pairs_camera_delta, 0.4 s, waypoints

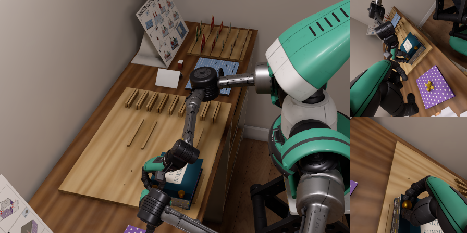R -67 228 1446, -1 80 60, -83 -35 45, 16, tips 14 31 124, 23 61 125, 6 63 126, -10 43 56, -22 42 51. L -56 274 1146, -29 71 64, -28 58 -77, 18, tips 17 -23 107, 17 -70 108, 6 -44 74, -10 -40 66, -21 -39 59. Base. Camera 1923, 0 -80 -60

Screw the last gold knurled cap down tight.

R: position x=+0 y=-1 z=-2 rotation rx=+0.5 ry=+5.2 rz=+3.9 grip=+6 thumb thumb_x=+0 thumb_y=-3 thumb_z=+0 index index_x=+0 index_y=+4 index_z=-1 middle middle_x=+0 middle_y=+4 middle_z=-1 ring ring_x=+0 ring_y=+0 ring_z=+0 little little_x=+0 little_y=+0 little_z=+0 | L: position x=+0 y=+0 z=+0 grip=-1 thumb thumb_x=+0 thumb_y=+0 thumb_z=+0 index index_x=+1 index_y=+0 index_z=+0 middle middle_x=+0 middle_y=+0 middle_z=+0 ring ring_x=+0 ring_y=+0 ring_z=-1 little little_x=+0 little_y=+0 little_z=-1
